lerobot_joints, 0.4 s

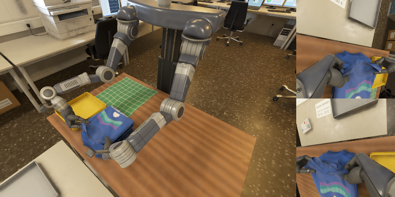R joints -1 54 23 37 20 -104 35, 559 -92 892, -52 81 -26, 46 1 -89, 2, tips 12 36 126, 21 53 126, 4 53 126, -12 47 122, -28 49 109. L joints 10 50 -17 43 54 -96 49, 557 65 897, -49 -83 -27, -47 -1 88, 3, tips 14 -38 124, 20 -57 125, 4 -55 124, -13 -53 122, -28 -54 109. Torso joints 608. Base. Camera 729 449 1514, -58 -45 -68, -62 78 1
{"right_j1.pos": -1.0, "right_j2.pos": 53.5, "right_j3.pos": 22.8, "right_j4.pos": 36.5, "right_j5.pos": 20.5, "right_j6.pos": -104.5, "right_j7.pos": 35.4, "right_grip.pos": 2, "right_thumb_x.pos": 12.4, "right_thumb_y.pos": 35.7, "right_thumb_z.pos": 125.8, "right_index_x.pos": 20.7, "right_index_y.pos": 52.6, "right_index_z.pos": 126.3, "right_middle_x.pos": 4.2, "right_middle_y.pos": 52.9, "right_middle_z.pos": 126.5, "right_ring_x.pos": -12.4, "right_ring_y.pos": 47.2, "right_ring_z.pos": 122.0, "right_little_x.pos": -28.0, "right_little_y.pos": 49.0, "right_little_z.pos": 109.3, "left_j1.pos": 10.2, "left_j2.pos": 49.9, "left_j3.pos": -16.7, "left_j4.pos": 42.7, "left_j5.pos": 54.4, "left_j6.pos": -96.5, "left_j7.pos": 49.3, "left_grip.pos": 4, "left_thumb_x.pos": 14.5, "left_thumb_y.pos": -37.9, "left_thumb_z.pos": 123.6, "left_index_x.pos": 20.3, "left_index_y.pos": -57.5, "left_index_z.pos": 125.3, "left_middle_x.pos": 4.2, "left_middle_y.pos": -55.3, "left_middle_z.pos": 124.4, "left_ring_x.pos": -12.7, "left_ring_y.pos": -53.2, "left_ring_z.pos": 121.8, "left_little_x.pos": -27.9, "left_little_y.pos": -54.5, "left_little_z.pos": 109.4, "t1.pos": 608.4, "forward.pos": 0.0, "left.pos": 0.0, "turn_left.pos": 0.0}

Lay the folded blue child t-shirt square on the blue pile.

{"right_j1.pos": 0.4, "right_j2.pos": 56.6, "right_j3.pos": 22.3, "right_j4.pos": 28.8, "right_j5.pos": 19.5, "right_j6.pos": -102.3, "right_j7.pos": 35.5, "right_grip.pos": 0, "right_thumb_x.pos": 16.4, "right_thumb_y.pos": 59.3, "right_thumb_z.pos": 117.8, "right_index_x.pos": 19.7, "right_index_y.pos": 39.5, "right_index_z.pos": 121.3, "right_middle_x.pos": 4.6, "right_middle_y.pos": 45.1, "right_middle_z.pos": 122.7, "right_ring_x.pos": -12.4, "right_ring_y.pos": 47.1, "right_ring_z.pos": 122.0, "right_little_x.pos": -27.9, "right_little_y.pos": 49.0, "right_little_z.pos": 109.3, "left_j1.pos": 9.2, "left_j2.pos": 52.8, "left_j3.pos": -16.6, "left_j4.pos": 35.1, "left_j5.pos": 54.5, "left_j6.pos": -96.0, "left_j7.pos": 48.0, "left_grip.pos": 0, "left_thumb_x.pos": 16.5, "left_thumb_y.pos": -54.0, "left_thumb_z.pos": 118.6, "left_index_x.pos": 20.3, "left_index_y.pos": -47.5, "left_index_z.pos": 122.3, "left_middle_x.pos": 4.1, "left_middle_y.pos": -53.3, "left_middle_z.pos": 123.3, "left_ring_x.pos": -12.7, "left_ring_y.pos": -52.5, "left_ring_z.pos": 121.9, "left_little_x.pos": -27.9, "left_little_y.pos": -53.5, "left_little_z.pos": 109.4, "t1.pos": 607.7, "forward.pos": 0.0, "left.pos": 0.0, "turn_left.pos": 0.0}
